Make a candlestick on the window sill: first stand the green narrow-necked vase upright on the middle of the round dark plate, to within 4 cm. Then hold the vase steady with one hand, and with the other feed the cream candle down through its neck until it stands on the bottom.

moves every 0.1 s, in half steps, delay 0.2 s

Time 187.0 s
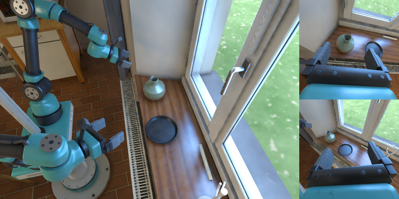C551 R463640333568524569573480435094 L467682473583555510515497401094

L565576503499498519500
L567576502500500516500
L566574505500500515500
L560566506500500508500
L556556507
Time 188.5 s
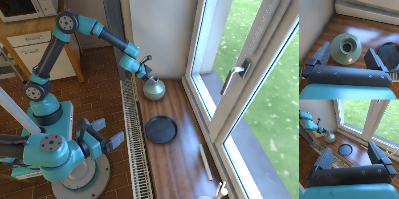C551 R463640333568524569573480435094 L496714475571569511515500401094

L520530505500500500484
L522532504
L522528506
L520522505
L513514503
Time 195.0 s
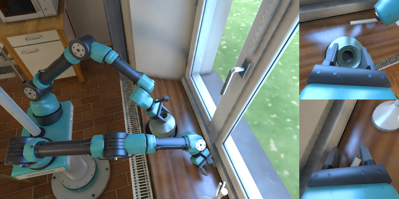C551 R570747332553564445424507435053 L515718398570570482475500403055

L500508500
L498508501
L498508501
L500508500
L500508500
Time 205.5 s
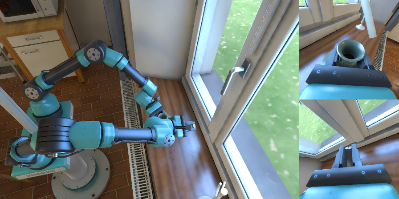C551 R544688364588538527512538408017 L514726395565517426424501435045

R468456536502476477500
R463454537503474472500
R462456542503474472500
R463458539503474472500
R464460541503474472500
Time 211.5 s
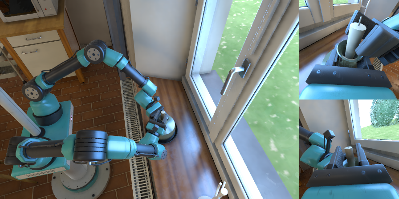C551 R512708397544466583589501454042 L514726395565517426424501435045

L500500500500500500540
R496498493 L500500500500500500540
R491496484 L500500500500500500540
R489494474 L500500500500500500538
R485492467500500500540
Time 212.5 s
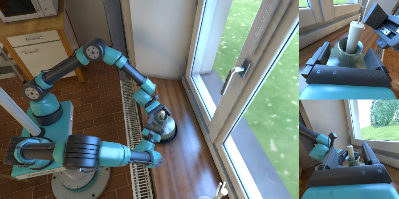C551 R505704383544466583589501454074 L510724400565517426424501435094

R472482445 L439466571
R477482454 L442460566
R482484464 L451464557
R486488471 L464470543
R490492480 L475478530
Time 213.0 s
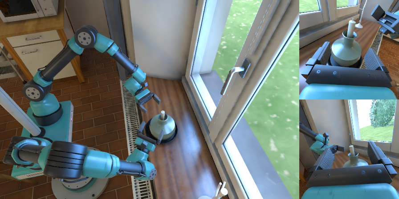C551 R497699370544466583589501454094 L495715417565517426424501434094

R495496489 L485488514
hold
hold
R500500500
hold
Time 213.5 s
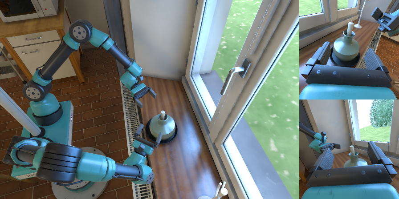C551 R496698367544466583589501454094 L491712422565517426424501435094

hold
hold
hold
hold
hold
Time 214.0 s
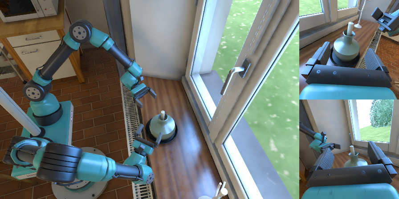C551 R496698367544466583589501454094 L491712422565517426424501435094

hold
hold
hold
hold
hold
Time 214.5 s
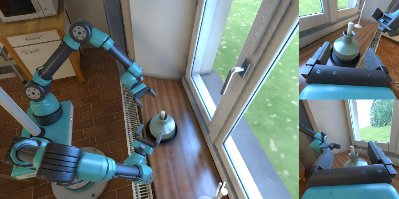C551 R496698367544466583589501454094 L491712422565517426424501435094

hold
hold
hold
hold
hold
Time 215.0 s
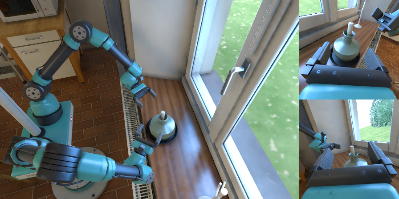C551 R496698367544466583589501454094 L491712422565517426424501435094

done
